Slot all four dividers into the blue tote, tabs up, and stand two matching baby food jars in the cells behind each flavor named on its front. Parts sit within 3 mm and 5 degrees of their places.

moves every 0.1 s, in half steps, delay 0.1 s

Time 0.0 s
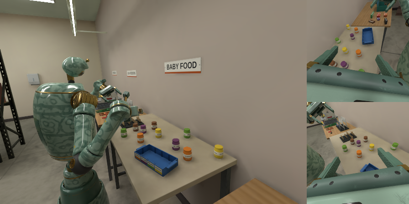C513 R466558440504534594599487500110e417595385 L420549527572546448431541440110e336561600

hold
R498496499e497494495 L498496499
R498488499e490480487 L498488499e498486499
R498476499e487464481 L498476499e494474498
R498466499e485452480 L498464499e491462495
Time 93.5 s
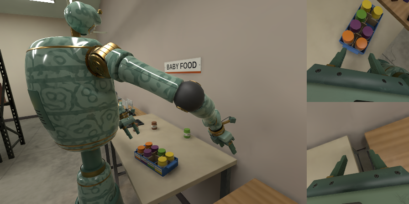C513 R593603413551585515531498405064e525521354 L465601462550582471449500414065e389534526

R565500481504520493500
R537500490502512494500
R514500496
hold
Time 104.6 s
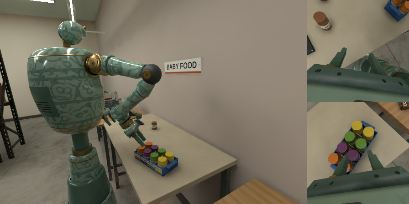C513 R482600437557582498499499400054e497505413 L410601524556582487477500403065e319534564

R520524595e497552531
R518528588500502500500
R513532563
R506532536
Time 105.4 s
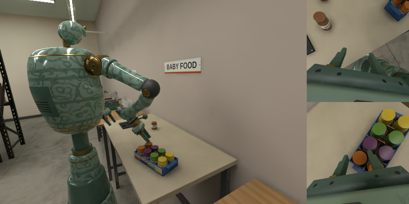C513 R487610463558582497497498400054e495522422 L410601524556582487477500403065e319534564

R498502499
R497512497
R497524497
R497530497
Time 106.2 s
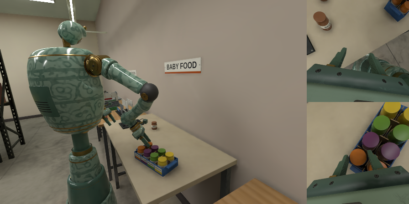C513 R487618462558582497497498400054e493526423 L410601524556582487477500403065e319534564

hold
R500500500500500500460
R500500500500500500460
R500500500500500500460
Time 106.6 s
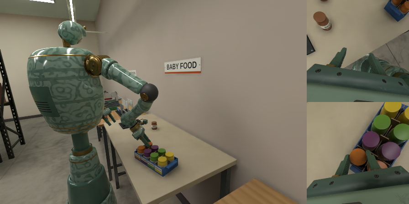C513 R487618462558582497497498400046e492527423 L410601524556582487477500403065e319534564

R500500500500500500490
R500500500500500500490
R498496499500500500490
R497494497
R498494496
R498498496
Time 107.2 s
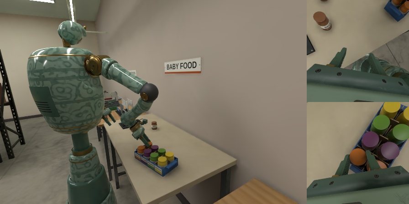C513 R487617462558582497497498400046e493526423 L410601524556582487477500403065e319534564

R498504499
R500508500
R500506500
hold
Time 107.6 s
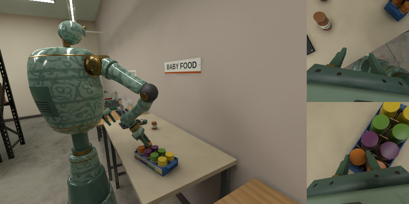C513 R487618461558582497497498400046e492527423 L410601524556582487477500403065e319534564

hold
R500504500500502500510
R500502500500502500505
R500492500
R498474499501500498506
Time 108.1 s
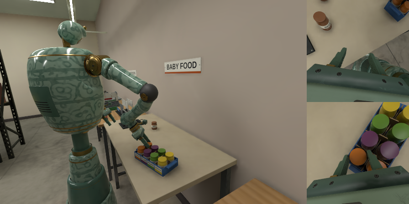C513 R486618461558582496496498400051e492527423 L410601524556582487477500403065e319534564

R492460494
R486452486500500500500
R472446471
R464442462
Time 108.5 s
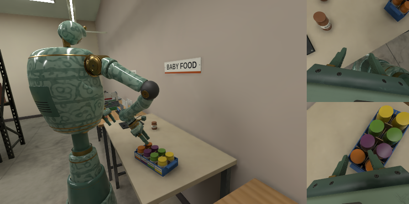C513 R485610460558582497496499400057e494522421 L410601524556582487477500403065e319534564

R466452466
R475470477
R487486487
hold
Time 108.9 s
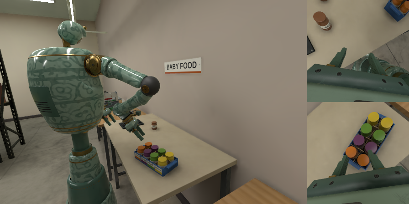C513 R478600453558582497496499400057e495518417 L410601524556582487477500403065e319534564

hold
hold
hold
hold
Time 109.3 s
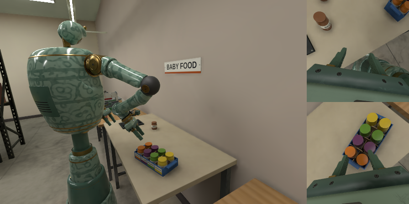C513 R478600453558581497496499400057e495518417 L410601524556582487477500403065e319534564

hold
hold
hold
hold
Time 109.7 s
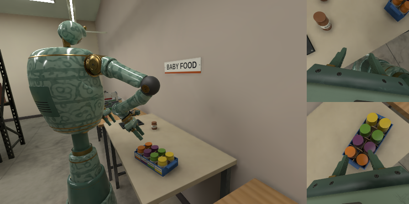C513 R478600453558581497496499400057e495518417 L410601524556582487477500403065e319534564

done
